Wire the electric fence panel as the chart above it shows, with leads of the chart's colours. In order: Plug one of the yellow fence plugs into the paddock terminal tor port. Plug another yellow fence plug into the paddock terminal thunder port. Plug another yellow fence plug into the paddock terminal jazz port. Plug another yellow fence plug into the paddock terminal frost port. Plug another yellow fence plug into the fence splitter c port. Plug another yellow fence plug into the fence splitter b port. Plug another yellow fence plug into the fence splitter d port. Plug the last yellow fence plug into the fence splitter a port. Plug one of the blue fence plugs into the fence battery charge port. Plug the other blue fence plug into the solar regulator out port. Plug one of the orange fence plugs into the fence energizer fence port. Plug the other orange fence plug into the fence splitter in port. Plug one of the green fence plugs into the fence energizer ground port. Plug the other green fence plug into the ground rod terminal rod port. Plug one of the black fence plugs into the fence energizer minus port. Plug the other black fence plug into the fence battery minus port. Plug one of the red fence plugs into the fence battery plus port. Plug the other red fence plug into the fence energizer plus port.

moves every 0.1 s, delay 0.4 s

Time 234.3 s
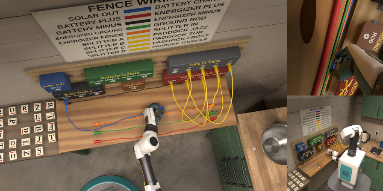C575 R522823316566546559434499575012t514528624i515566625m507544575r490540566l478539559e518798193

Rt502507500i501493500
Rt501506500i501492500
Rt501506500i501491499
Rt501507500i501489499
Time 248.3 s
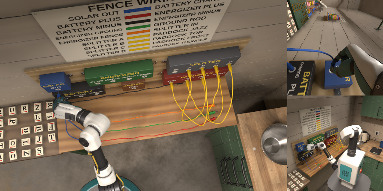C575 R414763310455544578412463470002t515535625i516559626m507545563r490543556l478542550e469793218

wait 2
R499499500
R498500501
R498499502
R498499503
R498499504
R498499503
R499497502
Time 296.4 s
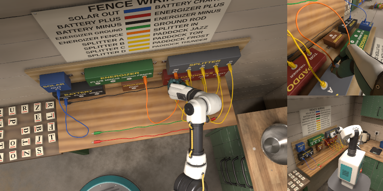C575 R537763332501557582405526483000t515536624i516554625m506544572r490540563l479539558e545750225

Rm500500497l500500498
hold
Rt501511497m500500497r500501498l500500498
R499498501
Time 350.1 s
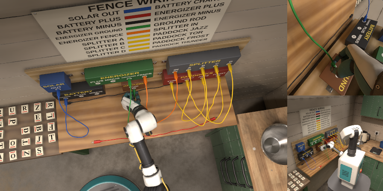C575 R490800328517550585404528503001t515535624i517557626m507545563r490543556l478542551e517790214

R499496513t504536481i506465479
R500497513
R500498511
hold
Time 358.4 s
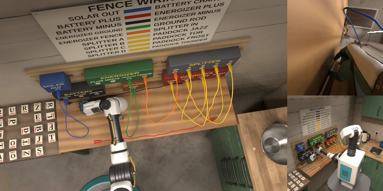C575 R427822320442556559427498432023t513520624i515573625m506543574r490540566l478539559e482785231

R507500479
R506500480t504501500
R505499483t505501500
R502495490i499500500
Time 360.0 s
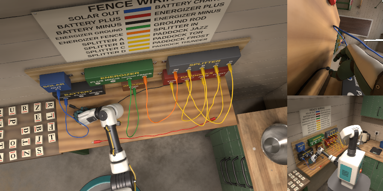C575 R419817308434555551438498422012t515527624i516565625m506543573r490540565l479539559e479789227

hold
R495501510500497500500
R491504519501496500500
R490506518501497500500
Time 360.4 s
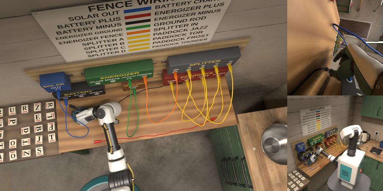C575 R419817308433555550439498421015t515526624i515567625m507543574r490540566l479539560e479789227

R491508509
R491506504
R491505502500500500500
R493506501
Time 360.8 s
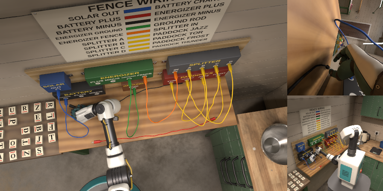C575 R417818313431554548441498419015t515526624i515567625m507543574r490540566l479539560e475781235

R496507500
R498504499
R499503498
Rt502505500i500496500
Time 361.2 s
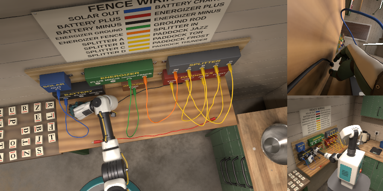C575 R413822315431554548442498418015t515526624i515567625m507543574r490540566l479539560e472777238

hold
hold
Rt502505500i501495500
Ri501495500
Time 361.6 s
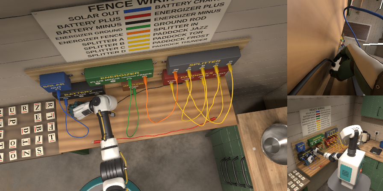C575 R413822316431554548442498419014t513526624i515567625m507543574r490540566l479539560e472776238

Rt502504500i501495500
Rt502504500i501494500
Rt501504500i501494500
Rt501505500i501493500
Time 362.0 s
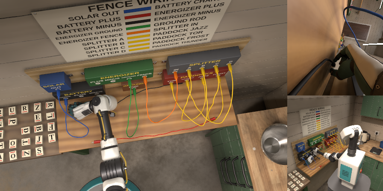C575 R412822316430554548442498418009t513530624i515565626m507543574r490540566l479539560e472776238

Rt501503499i501494498
Rt502511496i502487495m500500498r500500498l500500498
Rt503518493i504480491m500500497r500500497
Rt503519493i504478491l501500497
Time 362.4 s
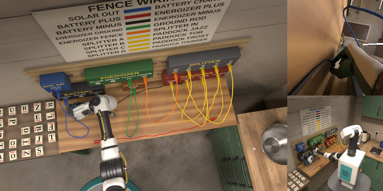C575 R412822316430553548442498418004t514533625i515562627m507543574r490540566l479539560e472776238

Rt502517494m500500497r500500497
Rm500500497r500500497l501500498
Rm500500497r500500497l500500498
Rm500500497r500500497l500500498
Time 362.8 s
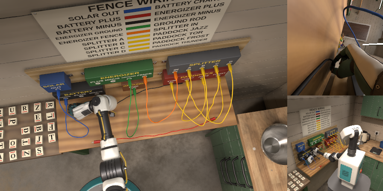C575 R412822315430553548442498418001t514536623i515561626m507543572r490540564l479539558e472776238

R506503498500501499500
R514503497500502499500m500500497r500501497l500501498
R520503495500503499500
R523503494500503498500m500500497l500501498
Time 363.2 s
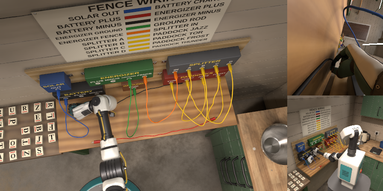C575 R412822315430553548442497418001t514536624i515561626m507544569r490540560l479540555e472776238

R523503493499504498500m500500497r499501498l500501498
R523503493499504499500
R519502494
R512500497m500501499r500502499
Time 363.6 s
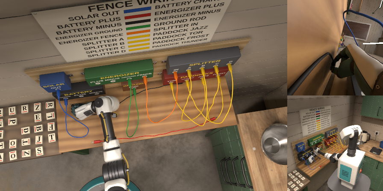C575 R417822315432553550440498420000t514537624i515561626m507544566r491541558l479540553e477781235

R506497499
R504493499
R502492498t501514495i503482493
Rt499508497i502488496l500501499
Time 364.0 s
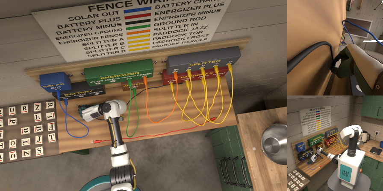C575 R425822314434553552437498423000t515537624i515560626m507544563r490541556l478541551e482785231

Rt499506498i502490497
hold
hold
hold
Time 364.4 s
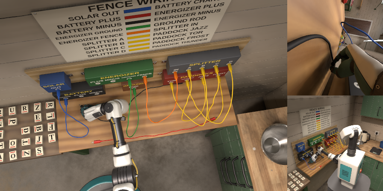C575 R427821314434554552437498423001t516536624i516560625m507545563r490543556l478541551e483785231

R505486498500504500500
R509472496500508499500
R508460495499510497500
R503453496498511496500
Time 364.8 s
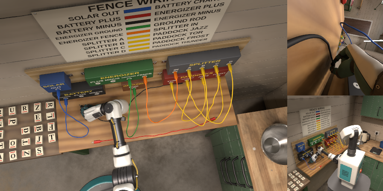C575 R427821314434554552437498423002t516535624i516559625m507545563r490543556l478542550e483785231

R500448497497512495500
R498445497496512495500
R498444497496510496500
R501443498498508497500t498508497
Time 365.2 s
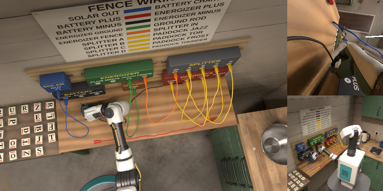C575 R430806313444557560427499432002t516535624i516559625m507545563r490543556l478542550e487789226

R506443497499505499500
R509443497501501502500
R511444496503498505500
R512447495504496507500
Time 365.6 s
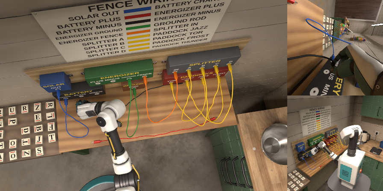C575 R431787313456563564418501442003t516535624i516559625m507545563r490543556l478542550e484787229

R508450495503495507500
R502452495502495507500
R493454495501495507500t501509498i501492498
R485458494500496506500
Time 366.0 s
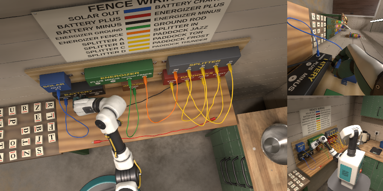C575 R436761312453559566418498443002t514534624i516559625m507545563r490543556l478542550e491780236

R477461494499497505500
R472463493497497505500
R470464493497497504500
R470465493497498504500
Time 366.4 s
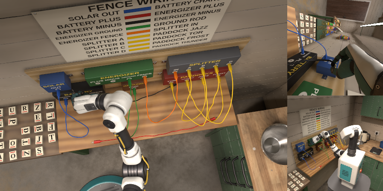C575 R434742310443553563423491437002t514535624i516559626m507545563r490543556l478542550e493771243

R469465493496498504500
R471467493497498504500
R481478495498499502500
R493491497
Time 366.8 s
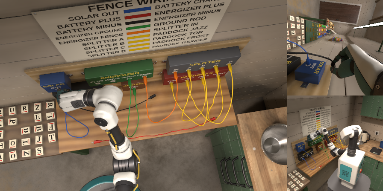C575 R423729308438552559426485435002t514535624i516560626m507545563r490543556l478542550e480764248

hold
hold
hold
hold
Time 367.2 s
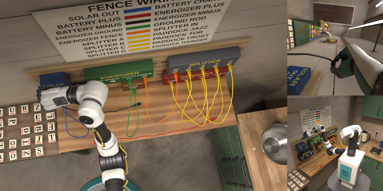C575 R413719305435552555428479434002t514535624i516560626m507545563r490543556l478542550e472758250

hold
hold
hold
R499499498
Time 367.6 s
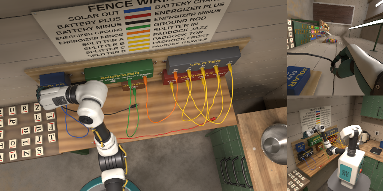C575 R414719306435552555428479434002t514535624i516560626m507545563r490543556l478542550e472758250

hold
hold
Rt502508498i501491497
hold
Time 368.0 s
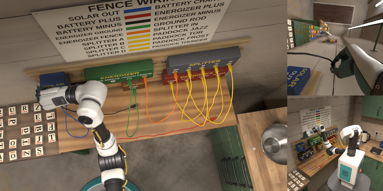C575 R414719306435552555428479434002t514535624i516560626m507545563r490543556l478542550e472758250

R493498497
R483498496
R476498495
R475498494
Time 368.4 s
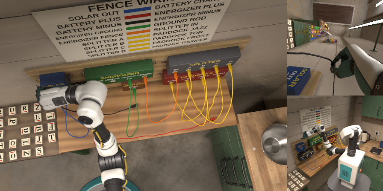C575 R414719306435552555428479434002t515535624i516559626m507545563r490543556l478542550e472758249

R493503497500502500500
R523511502500506499500
R547518507499508498500t499508497
R554520507499509498500
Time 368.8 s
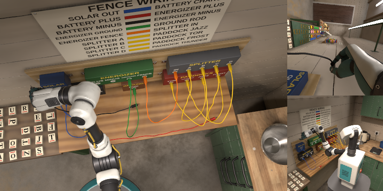C575 R406719304435552555428479434002t516535624i516559625m507545563r490543556l478542550e464758248

R551521507499509498500
R547522506499510497500
R543523506499511497500
R541524505499512497500
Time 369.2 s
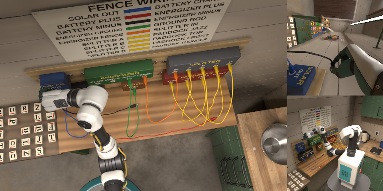C575 R421726307442554561421480442002t515535624i516559625m507545563r490543556l478542550e478764247

R540525505498513498500
R537527504498515498500
R534529503498516498500
R531529503498516498500
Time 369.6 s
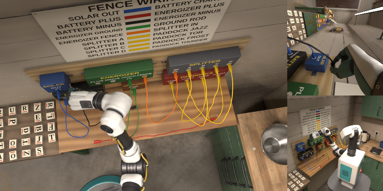C575 R443738312456557569411483458002t515535624i516559625m507545563r490543556l478542550e498771242

R530529504498516498500
R529529505498516497500t499509497i501490497
R526526508499513498500i501491497
R521522513499509499500t499508498
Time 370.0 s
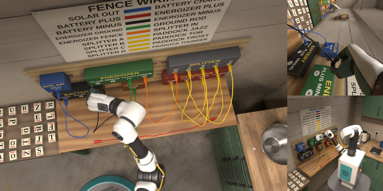C575 R459751314474561575403484480002t515535624i516559625m507545563r490543556l478542550e514776232

R514514512
R505506506t500508498
R500500501
hold
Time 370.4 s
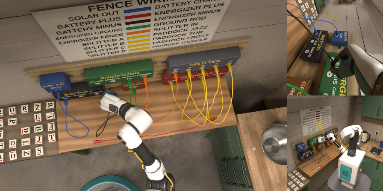C575 R470762319488563577401486496002t515535624i516559625m507545563r490543556l478542550e521779225

hold
hold
hold
hold
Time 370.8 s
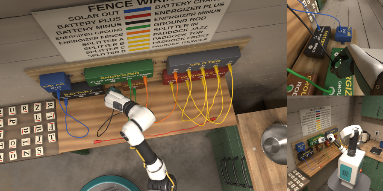C575 R470763320488563577401486497002t515535624i516559625m507545563r490543556l478542550e522779225

hold
R499498499
hold
hold
R499497501501499500500
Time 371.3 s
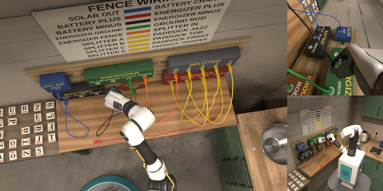C575 R470763320488563577401486497002t515535624i516559625m507545563r490543556l478542550e522779225

R499497502501498500500
R499498503
R499498504
R498498504
R498498503
R498499503
R499498503
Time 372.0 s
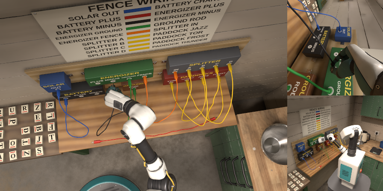C575 R470762322487562577401486495002t515535624i516559625m507545563r490543556l478542550e521778226

R499498503
R499498503t499511497i502490497
Rt499513495i502488496
R498499502t499515495i502487495
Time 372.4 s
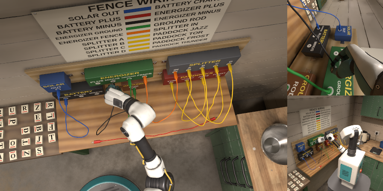C575 R470762323487562577401486495002t515534624i516559625m507545563r490543556l478542550e519778227

Rt500517494i503484494
Rt500518493i503482493
Rt500519493
hold
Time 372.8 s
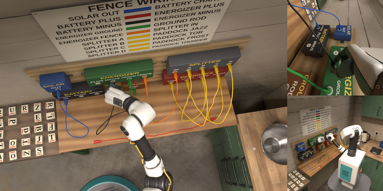C575 R470762324487562577401486495002t515535624i516558625m507545563r490543556l478542550e518778228

hold
hold
hold
R498499505t501522491i504478491l500499501
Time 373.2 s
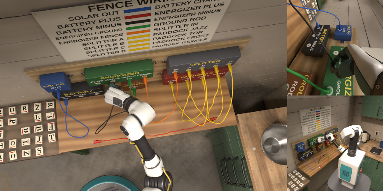C575 R470762324487562577401486495001t515536624i516558625m507545563r490543556l478542550e518778228

R498499509t503533484i506468483
R497499510t504534483i507467482
R498499510t503535482
R498499511i506467482
R497500512
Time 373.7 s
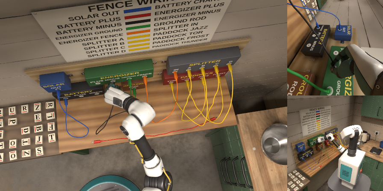C575 R470762325487562577401486495001t515536624i516558625m507545563r490543556l478542551e517778229

R497500512t504534483i507466481
R498500511
hold
hold
